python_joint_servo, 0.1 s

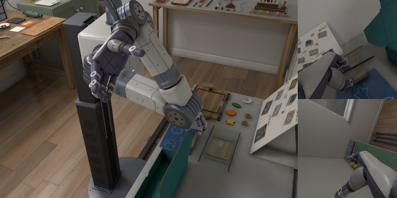R joints 80 13 14 131 108 107 -96, 301 -533 645, 66 -75 5, -62 -58 -53, 96, tips 15 -12 123, 21 106 124, 4 106 125, -13 107 122, -28 104 102. L joints 17 21 -69 121 -22 -76 69, 409 -40 57, 28 -21 -94, -94 13 -31, 27, tips 15 -26 124, 21 -68 125, 4 -68 125, -13 -68 122, -28 -70 109. Torso joints 718. Base. Camera 524 -985 940, -27 76 -59, 95 31 -3
right.servo_j([1.390, 0.225, 0.243, 2.283, 1.880, 1.864, -1.670])
right.gripper.move(0.096)
right.move_thumb(0.015, -0.012, 0.123)
right.move_index(0.021, 0.106, 0.124)
right.move_middle(0.004, 0.106, 0.125)
right.move_ring(-0.013, 0.107, 0.122)
right.move_little(-0.028, 0.104, 0.102)
left.servo_j([0.305, 0.363, -1.201, 2.118, -0.387, -1.321, 1.205])
left.gripper.move(0.027)
left.move_thumb(0.015, -0.026, 0.124)
left.move_index(0.021, -0.068, 0.125)
left.move_middle(0.004, -0.068, 0.125)
left.move_ring(-0.013, -0.068, 0.122)
left.move_little(-0.028, -0.070, 0.109)
torso.move(0.718)
base.move(0.000, 0.000, 0.000)

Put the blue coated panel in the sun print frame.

right.servo_j([1.388, 0.225, 0.245, 2.283, 1.881, 1.863, -1.669])
left.servo_j([0.318, 0.337, -1.194, 2.110, -0.343, -1.378, 1.170])
left.move_index(0.021, -0.067, 0.126)
left.move_ring(-0.012, -0.068, 0.122)
left.move_little(-0.028, -0.069, 0.109)
